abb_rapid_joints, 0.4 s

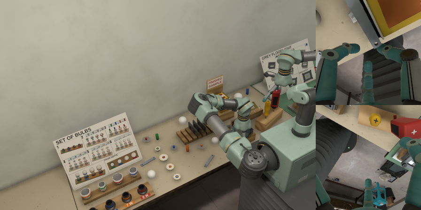R joints 131 56 -115 121 -100 107 -64, 390 -280 274, 0 0 -100, -1 -100 0, 142, tips 0 -112 126, 62 35 146, -61 35 146. L joints 103 7 -113 111 -107 77 -11, 382 -25 91, -1 0 -100, -1 -100 0, 38, tips 0 27 147, 23 -14 147, -23 -14 146. Torso joints 347. Base. Camera -520 794 1344, 72 -28 -63, -44 -89 -12
T_ROB_R: MoveAbsJ [130.7,55.8,-114.7,120.6,-100.0,106.6,-64.1], vmax, fine, tool0;
T_ROB_R: g_MoveTo 142.1;
T_ROB_R: Set_thumb [0.0,-112.2,126.1];
T_ROB_R: Set_index [61.7,35.0,146.4];
T_ROB_R: Set_middle [-61.4,35.3,146.4];
T_ROB_L: MoveAbsJ [103.1,6.6,-113.1,111.5,-106.6,77.1,-11.0], vmax, fine, tool0;
T_ROB_L: g_MoveTo 38.4;
T_ROB_L: Set_thumb [0.0,27.5,146.7];
T_ROB_L: Set_index [23.3,-13.7,146.6];
T_ROB_L: Set_middle [-23.3,-13.6,146.5];
Set_torso [347.1];
Set_base [0.0,0.0,0.0];

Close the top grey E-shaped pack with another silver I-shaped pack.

T_ROB_R: MoveAbsJ [130.7,55.8,-114.6,120.6,-100.0,106.6,-64.1], vmax, fine, tool0;
T_ROB_R: Set_thumb [0.0,-112.2,126.8];
T_ROB_R: Set_index [62.0,35.1,146.2];
T_ROB_R: Set_middle [-61.4,35.4,146.3];
T_ROB_L: MoveAbsJ [103.0,6.6,-113.4,108.5,-105.6,77.2,-14.3], vmax, fine, tool0;
T_ROB_L: g_MoveTo 38.0;
T_ROB_L: Set_thumb [0.0,26.5,146.7];
T_ROB_L: Set_index [23.0,-13.6,146.7];
T_ROB_L: Set_middle [-23.5,-13.6,146.4];
